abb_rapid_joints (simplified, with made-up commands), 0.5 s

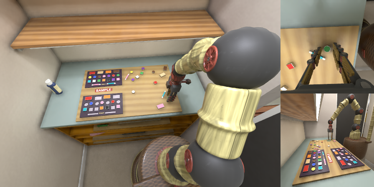R joints 21 -5 35 112 0 36 -102, 422 -152 43, 1 0 -100, -99 17 -1, 38. Torso joints 152. Camera 43 171 780, 52 -15 -84, -28 -96 0
MoveAbsJ [21.4,-4.5,35.4,112.1,0.2,36.4,-101.7], v10, fine, tool0;
g_MoveTo 38.2;
Set_torso [151.8];

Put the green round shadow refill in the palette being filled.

MoveAbsJ [21.5,-4.1,35.7,111.9,0.2,35.9,-101.7], v10, fine, tool0;
g_MoveTo 17.6;
